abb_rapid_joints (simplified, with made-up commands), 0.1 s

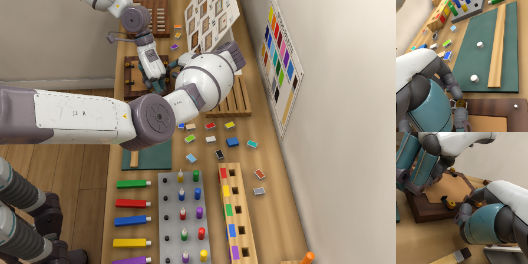R joints 61 -5 -62 41 94 -75 -90, 632 260 14, -11 19 -98, -49 84 22, 0, tips 44 96 117, 40 135 150, 7 50 80. L joints 75 64 -104 106 -80 29 132, 508 241 22, 0 -1 -100, -28 96 -1, 6, tips 24 -40 133, 27 -77 135, 9 -54 93. Torso joints 563. Base. Camera 285 -734 988, 25 60 -76, 94 -34 4
T_ROB_R: MoveAbsJ [61.1,-5.4,-62.3,41.5,94.3,-75.4,-89.9], v10, fine, tool0;
T_ROB_R: g_MoveTo 0.0;
T_ROB_R: Set_thumb [44.3,95.5,117.4];
T_ROB_R: Set_index [39.9,135.3,150.0];
T_ROB_R: Set_middle [7.3,49.6,80.0];
T_ROB_L: MoveAbsJ [74.7,63.9,-103.7,106.0,-79.9,29.2,131.8], v10, fine, tool0;
T_ROB_L: g_MoveTo 5.6;
T_ROB_L: Set_thumb [24.2,-39.6,133.0];
T_ROB_L: Set_index [26.8,-77.0,135.5];
T_ROB_L: Set_middle [8.5,-54.2,92.5];
Set_torso [562.9];
Set_base [0.0,0.0,0.0];

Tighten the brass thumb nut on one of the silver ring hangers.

T_ROB_R: MoveAbsJ [61.5,-5.4,-64.8,42.2,90.9,-73.6,-88.3], v150, fine, tool0;
T_ROB_R: Set_thumb [44.8,95.6,117.7];
T_ROB_R: Set_index [37.9,110.2,156.0];
T_ROB_R: Set_middle [7.3,49.6,79.9];
T_ROB_L: MoveAbsJ [75.2,64.7,-104.5,107.2,-84.2,26.3,138.6], v50, fine, tool0;
T_ROB_L: g_MoveTo 3.0;
T_ROB_L: Set_thumb [24.2,-43.6,133.0];
T_ROB_L: Set_index [26.9,-77.6,135.8];
T_ROB_L: Set_middle [8.5,-54.2,92.1];
Set_torso [561.5];
Set_base [0.1,-0.1,0.0];
